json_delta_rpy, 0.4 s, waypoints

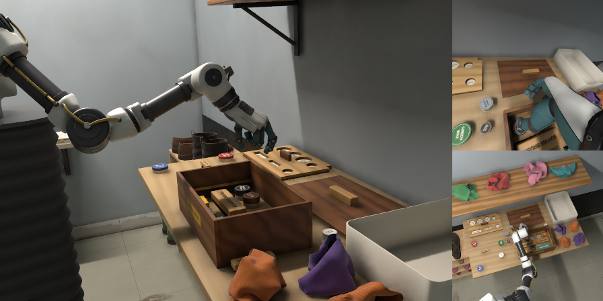R 575 -464 162, 18 27 -95, 66 -75 -9, 53, tips 15 13 125, 23 81 125, 6 81 125, -10 41 66, -21 39 59. Base. Camera -71 -1401 476, 49 83 -27, 85 -52 -6

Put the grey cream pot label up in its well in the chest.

{"arm": {"position": {"x": 61.2, "y": 62.2, "z": -19.9}, "rotation": {"roll": -5.6, "pitch": 1.3, "yaw": 16.0}, "grip": 0.56, "thumb": {"thumb_x": -0.1, "thumb_y": 0.1, "thumb_z": 0.0}, "index": {"index_x": 0.9, "index_y": -0.4, "index_z": 0.0}, "middle": {"middle_x": 0.0, "middle_y": -0.2, "middle_z": 0.0}, "ring": {"ring_x": -0.1, "ring_y": -0.4, "ring_z": -0.4}, "little": {"little_x": 0.2, "little_y": -0.3, "little_z": -1.8}}, "base": {"forward": -0.1, "left": 0.2, "turn_left": 0.0}}
